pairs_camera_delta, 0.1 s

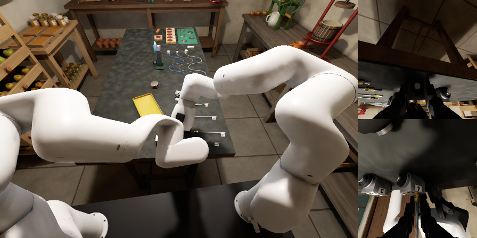R -9 85 698, -27 95 17, 92 30 -24, 10. L -1 141 701, -20 19 96, -92 30 -25, 26. Camera 661, 0 -63 -77

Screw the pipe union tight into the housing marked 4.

R: position x=+1 y=+1 z=+0 rotation rx=-0.5 ry=+8.3 rz=+9.3 grip=+15 | L: position x=+1 y=+1 z=+0 rotation rx=-0.1 ry=+0.1 rz=-0.1 grip=-26
